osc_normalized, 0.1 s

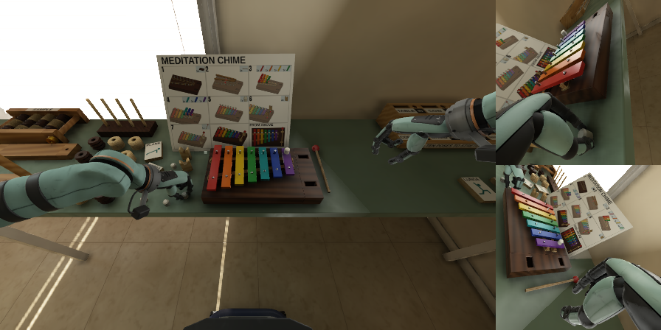R 491 -303 952, 0 0 -100, 82 57 0, 13, tips 13 21 105, 13 57 106, 5 37 62. L 482 181 794, 0 -1 -100, -70 71 0, 4, tips 12 -26 105, 14 -49 106, 6 -37 57. Base. Head 0 34. Camera 227 0 1232, 64 0 -77, 0 -100 0

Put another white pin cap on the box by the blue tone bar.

[0.000, 0.000, 0.000, 0.000, 0.000, 0.000, 0.66, 0.000, 0.000, 0.000, 0.000, 0.000, 0.000, 0.000, 0.000, 0.000, 0.001, 0.000, 0.092, 0.000, 0.000, 0.000, 1.00, 0.000, 0.000, 0.000, 0.000, 0.000, 0.000, 0.000, 0.000, 0.000, 0.000, 0.000, 0.000, 0.000, 0.000]
